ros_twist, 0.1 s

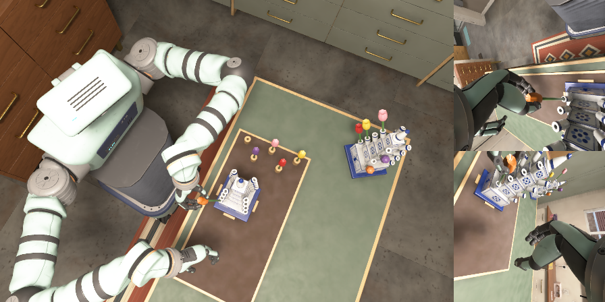R 552 -191 204, 36 -21 -91, 50 87 0, 41, tips 12 12 105, 18 66 106, 3 66 105. L 461 -52 195, 61 17 -77, 39 79 48, 17, tips 13 -24 105, 18 -55 105, 3 -53 105. Base. Camera 590 -129 1102, -15 25 -96, 86 52 0

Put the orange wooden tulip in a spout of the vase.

right_twist: {linear: {x: 0.000, y: 0.000, z: 0.000}, angular: {x: 0.00, y: 0.00, z: 0.00}}
right_gripper: {position: 0.041}
right_thumb: {thumb_x: 0.000, thumb_y: 0.000, thumb_z: 0.000}
right_index: {index_x: 0.000, index_y: 0.000, index_z: 0.000}
right_middle: {middle_x: 0.000, middle_y: 0.000, middle_z: 0.000}
left_twist: {linear: {x: 0.016, y: 0.002, z: -0.021}, angular: {x: 0.09, y: 0.03, z: 0.00}}
left_gripper: {position: 0.002}
left_thumb: {thumb_x: 0.000, thumb_y: 0.000, thumb_z: 0.000}
left_index: {index_x: 0.000, index_y: 0.000, index_z: 0.000}
left_middle: {middle_x: 0.000, middle_y: 0.000, middle_z: 0.000}
cmd_vel: {linear: {x: 0.000, y: 0.000}, angular: {z: 0.00}}
